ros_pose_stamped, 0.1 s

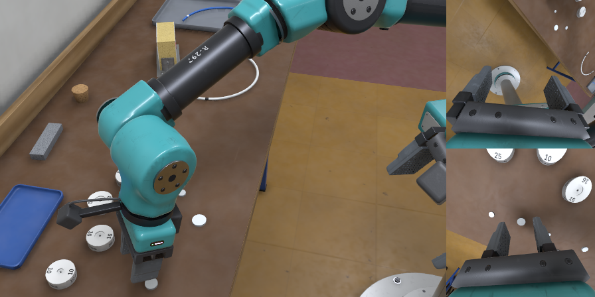R 804 90 70, 23 6 -97, 23 -97 0, 44. L 494 244 285, 34 -26 -91, 7 -95 30, 94. Camera 761 514 655, -14 -73 -67, -98 20 0
right_pose: {position: {x: 0.8040, y: 0.0896, z: 0.0704}, orientation: {x: -0.987, y: -0.114, z: -0.116, w: 0.016}}
right_gripper: {position: 0.0435}
left_pose: {position: {x: 0.4939, y: 0.2442, z: 0.2850}, orientation: {x: 0.974, y: 0.058, z: 0.165, w: 0.143}}
left_gripper: {position: 0.0940}

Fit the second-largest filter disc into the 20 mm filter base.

right_pose: {position: {x: 0.8073, y: 0.0960, z: 0.0594}, orientation: {x: -0.986, y: -0.114, z: -0.120, w: 0.016}}
left_pose: {position: {x: 0.4939, y: 0.2441, z: 0.2850}, orientation: {x: 0.974, y: 0.058, z: 0.165, w: 0.143}}
